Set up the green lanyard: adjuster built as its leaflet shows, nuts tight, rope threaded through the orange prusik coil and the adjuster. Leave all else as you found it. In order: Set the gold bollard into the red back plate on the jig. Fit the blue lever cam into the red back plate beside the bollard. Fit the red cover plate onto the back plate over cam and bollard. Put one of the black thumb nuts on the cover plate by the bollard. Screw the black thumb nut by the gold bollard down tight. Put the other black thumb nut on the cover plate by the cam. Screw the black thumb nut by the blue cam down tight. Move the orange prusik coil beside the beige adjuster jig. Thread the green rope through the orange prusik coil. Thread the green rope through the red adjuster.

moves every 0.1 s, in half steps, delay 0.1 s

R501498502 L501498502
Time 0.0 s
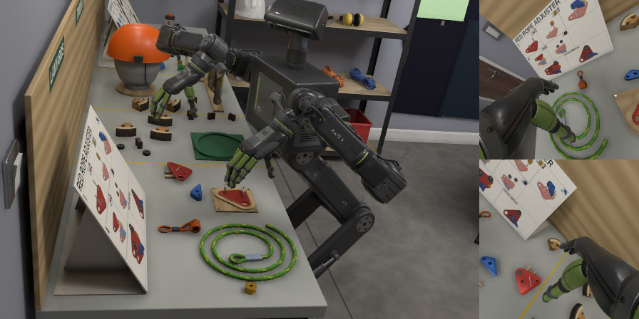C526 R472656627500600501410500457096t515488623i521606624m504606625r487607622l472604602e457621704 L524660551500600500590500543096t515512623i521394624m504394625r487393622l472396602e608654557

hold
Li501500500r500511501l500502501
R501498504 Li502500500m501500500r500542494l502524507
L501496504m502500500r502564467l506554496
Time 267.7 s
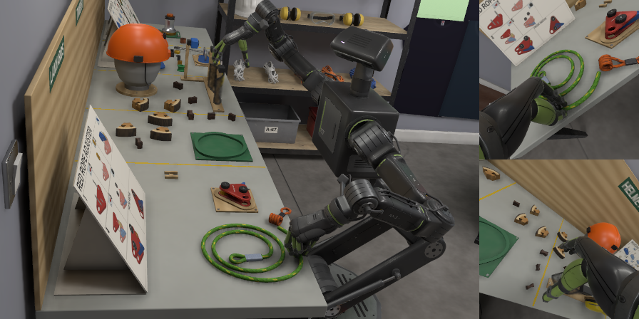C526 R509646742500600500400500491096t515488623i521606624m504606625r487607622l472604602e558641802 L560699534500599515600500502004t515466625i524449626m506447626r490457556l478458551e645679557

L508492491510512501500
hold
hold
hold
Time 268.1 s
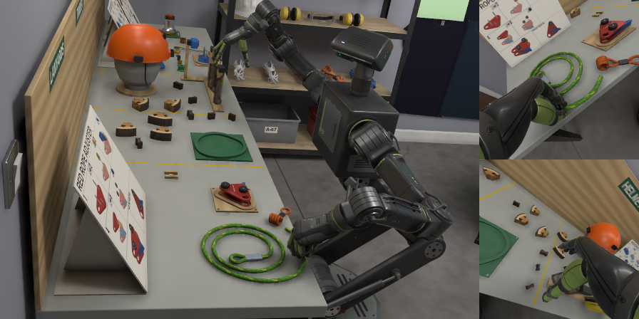C526 R509646742500600500400500491096t515488623i521606624m504606625r487607622l472604602e558641802 L561698533501598520600500496004t515466625i524449626m506447626r490457556l478458551e644678556

L506496505502494504500
L513494509505488510500
L518492510508486512500
L516492509508486512500
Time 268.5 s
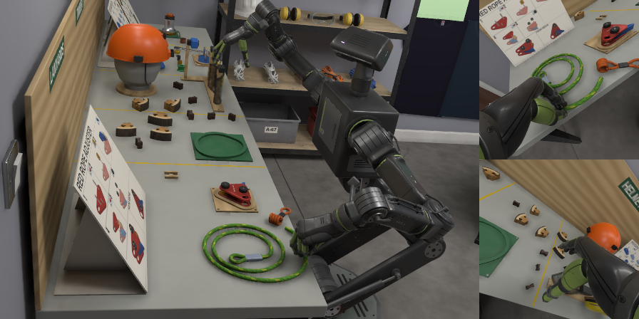C526 R509646742500600500400500491096t515488623i521606624m504606625r487607622l472604602e558641802 L563697534493597522600506503004t515466625i524449626m506447626r490457556l478458551e648682559

L510494507
L503498503
L499498501500500500500
hold
hold
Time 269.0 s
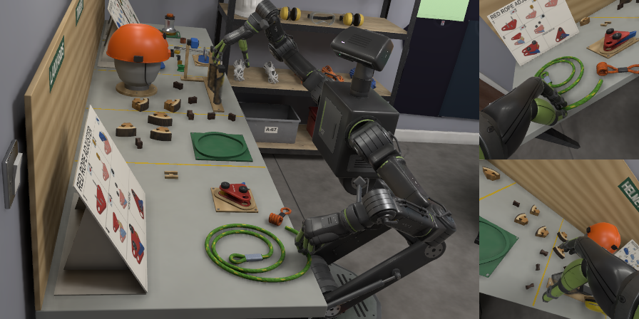C526 R509646742500600500400500491096t515488623i521606624m504606625r487607622l472604602e558641802 L565697535489597524599509507003t515466625i524449626m506447626r490457556l478458551e650685560

L497494500501500501500
L496488502504500501500e490502496
L496486502506500500500
L496486502506500500500
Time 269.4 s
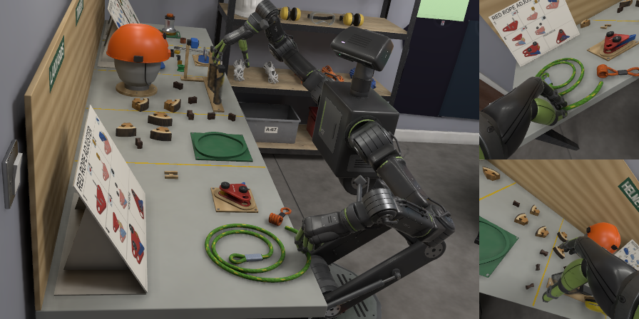C526 R509646742500600500400500491096t515488623i521606624m504606625r487607622l472604602e558641802 L564695535489596526599510507003t515466625i524449626m506447626r490457556l478458551e648685560

L497490500
hold
L499498501
hold
L499500501499500499500t502477492i497511496m500510495r500500501
L493506499490500493500t504464484i495518492m499516491l501501501
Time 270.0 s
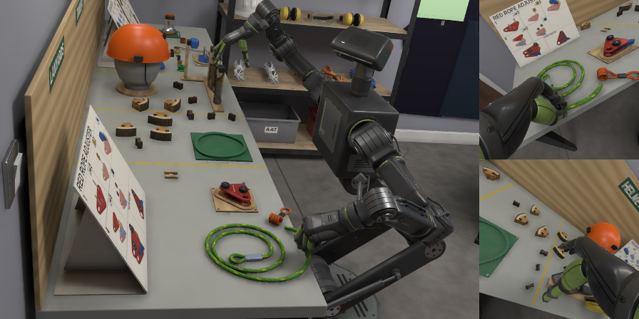C526 R509646742500600500400500491096t515488623i521606624m504606625r487607622l472604602e558641803 L564694535489595528599510507003t515466625i524449626m506447626r490457556l478458551e648684559

L487510496478498488500t506453473i492524488m498522486
L486514498474496487500t506453472i492525487
L487514499474496487500m498522486r500500499l500500499
L490514499475498489500l500499499
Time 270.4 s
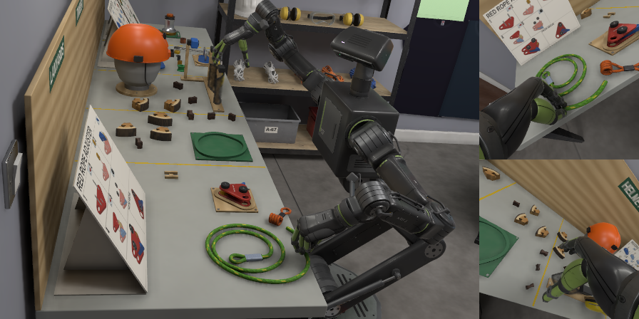C526 R509646742500600500400500491096t515488623i521606624m504606625r487607622l472604602e558641803 L562696534495599515600504508000t515464625i524450626m506448626r490457557l479459552e648682559

L493514499478498494500t507459474i494515491
L496508499486500498500t506473485i498506497m499516489r500501502l500501501
Lt503496497i502490502m500501495r500501503l500501503
Lt501514502i501481502m501490497r500502508l501502507
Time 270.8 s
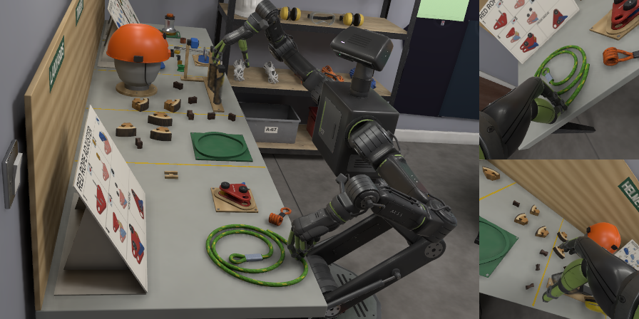C526 R509646742500600500400500491096t515488623i521606624m504606625r487607622l472604602e558641803 L561699533500600500600500508000t513455622i524456623m505445627r490458557l478459552e648681559

L499502501t502521504i501480502m501486500r500501505l501501504
Lt501521505i501481502m501486502
Lt501509502i499483501m500491501r500500502l500500502
Li498486501
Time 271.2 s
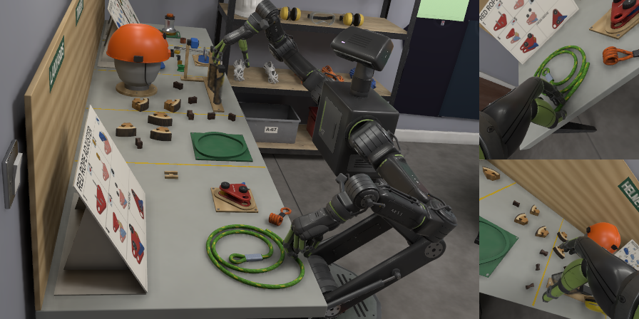C526 R509646742500600500400500491096t515488623i521606624m504606625r487607622l472604602e558641802 L561699533500600500600500508019t515471624i524439624m506434625r490459563l479460557e648681559

L499500501i498488501m500497501r500500502
L500488500r500500502l500500501
L500476503501498499500t500499500i501497501m501502501l501501501e490500496
L498474517500494500500i502502501m500505500
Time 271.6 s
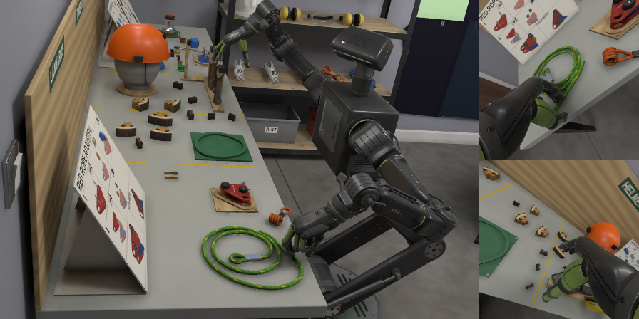C526 R509646742500600500400500491096t515488623i521606624m504606625r487607622l472604602e558641803 L561697533500600500600500508029t515472625i522427625m506429626r490459565l478460559e648680558

L499480534500488500500i501506500m500503499
L501488547500484500500t500490497i500503499m499504498r500500499
L501494550500484500500t499500500i500505500m500503500r500501500
L500498533501490499500t500495499i500503500m500503500r500500499
